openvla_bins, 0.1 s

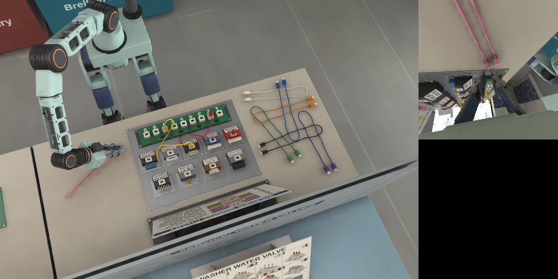R -384 41 1578, 46 -11 88, -66 -71 26, 16. Base. Camera 1550, 3 -37 -93

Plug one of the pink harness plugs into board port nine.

129 127 128 128 128 128 30 128 128 128
